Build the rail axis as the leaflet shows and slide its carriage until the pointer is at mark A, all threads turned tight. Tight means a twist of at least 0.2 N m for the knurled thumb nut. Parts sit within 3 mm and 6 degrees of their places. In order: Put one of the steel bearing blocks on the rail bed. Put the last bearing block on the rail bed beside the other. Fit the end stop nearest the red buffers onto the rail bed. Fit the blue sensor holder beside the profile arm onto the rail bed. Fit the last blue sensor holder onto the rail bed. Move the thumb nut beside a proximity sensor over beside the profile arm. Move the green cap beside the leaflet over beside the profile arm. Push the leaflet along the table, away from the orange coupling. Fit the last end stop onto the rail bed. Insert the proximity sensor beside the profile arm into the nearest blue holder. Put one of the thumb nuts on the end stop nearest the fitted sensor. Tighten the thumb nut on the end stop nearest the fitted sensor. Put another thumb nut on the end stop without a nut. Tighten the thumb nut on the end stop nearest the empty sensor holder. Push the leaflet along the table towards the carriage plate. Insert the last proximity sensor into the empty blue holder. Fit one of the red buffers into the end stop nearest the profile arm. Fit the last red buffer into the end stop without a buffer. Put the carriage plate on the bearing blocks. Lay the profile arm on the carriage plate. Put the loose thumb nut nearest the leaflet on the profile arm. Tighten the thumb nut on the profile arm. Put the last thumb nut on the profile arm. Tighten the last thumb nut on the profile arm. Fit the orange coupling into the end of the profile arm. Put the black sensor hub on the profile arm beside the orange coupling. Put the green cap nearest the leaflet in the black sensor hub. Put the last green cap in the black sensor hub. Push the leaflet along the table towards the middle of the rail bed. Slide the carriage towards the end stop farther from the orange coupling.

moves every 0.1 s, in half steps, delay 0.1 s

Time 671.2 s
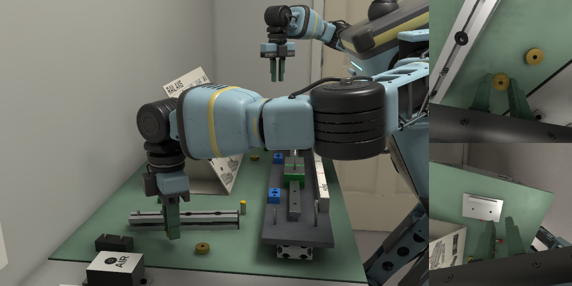C517 R552549617500600499595500530016e616515655 L476593424500600500535500406024e545530388

hold
hold
hold
L500504500
L500508500
L500508500
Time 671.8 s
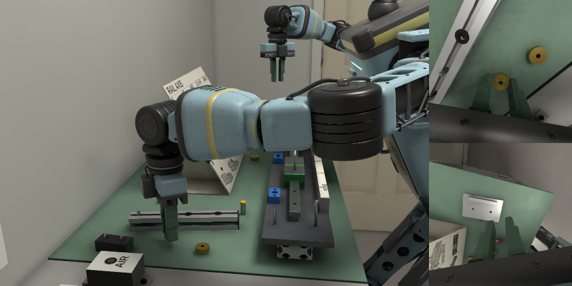C517 R552549617500600499595500530016e616515655 L476593424499600499534500406024e544530388

L500508500
L500508500
L500510500
L500510500501500502500
L500508500
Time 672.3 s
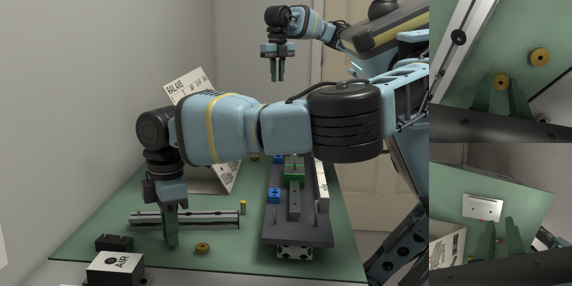C517 R552549617500600499595500530016e616515655 L476596424500600499534500406024e544531389

L500508500
L500508500
L500500500
hold
hold
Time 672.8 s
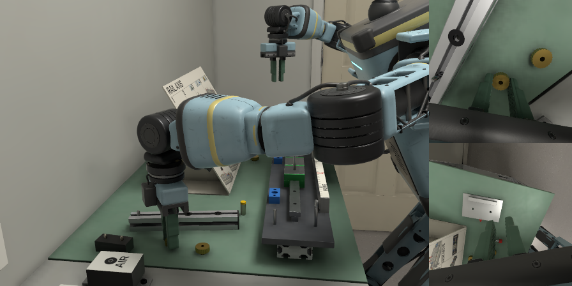C517 R552549617500600499595500530016e616515655 L476597424499600499534500406024e544531389

hold
hold
hold
L500500500500500500514
hold
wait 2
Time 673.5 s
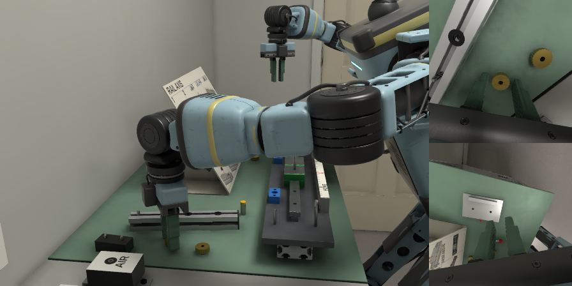C517 R552549617500600499595500530016e616515655 L476597424499600500534500406038e544531388

L500498500
L502480499
L501456502
L497442511501492498500
L493444527501480496493
L485462561504456493500
